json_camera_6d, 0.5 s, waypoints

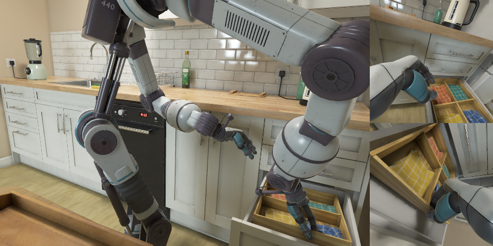R 434 384 837, 30 92 -24, 56 3 83, 1, tips 22 46 153, 30 67 155, 5 69 153. L 292 134 1055, 64 76 -9, -40 24 -88, 21, tips 22 -37 154, 30 -78 155, 6 -79 154. Base. Camera 1128, 3 -97 -25
{"right": {"position": [0.434, 0.384, 0.837], "rotation": [-0.776, 0.379, 0.504, 0.556, 0.034, 0.830], "gripper": 0.001, "thumb": [0.022, 0.046, 0.153], "index": [0.030, 0.067, 0.155], "middle": [0.005, 0.069, 0.153]}, "left": {"position": [0.292, 0.134, 1.055], "rotation": [0.651, -0.603, -0.461, -0.402, 0.240, -0.883], "gripper": 0.021, "thumb": [0.022, -0.037, 0.154], "index": [0.030, -0.078, 0.155], "middle": [0.006, -0.079, 0.154]}, "base": [0.000, 0.000, 0.000]}

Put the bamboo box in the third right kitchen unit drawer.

{"right": {"position": [0.435, 0.405, 0.845], "rotation": [-0.759, 0.376, 0.532, 0.565, -0.027, 0.825], "gripper": 0.000, "thumb": [0.023, 0.074, 0.141], "index": [0.029, 0.049, 0.147], "middle": [0.006, 0.064, 0.152]}, "left": {"position": [0.292, 0.133, 1.055], "rotation": [0.650, -0.604, -0.461, -0.402, 0.241, -0.883], "gripper": 0.021, "thumb": [0.022, -0.037, 0.154], "index": [0.030, -0.078, 0.154], "middle": [0.006, -0.078, 0.154]}, "base": [0.000, 0.000, 0.000]}
